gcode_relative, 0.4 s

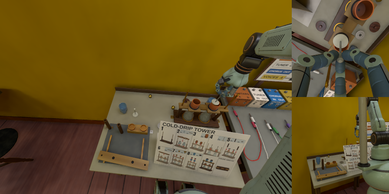R 470 -128 1053, 0 1 -100, 100 1 0, 6, tips 0 -11 146, 10 5 146, -9 5 146. Base. Head 6 52. Camera 48 218 1516, 61 6 -79, 10 -99 0

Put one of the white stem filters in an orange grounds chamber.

G91 G1 X12.5 Y-16.0 Z-1.4 A0.0 B0.0 C0.0 S0.0
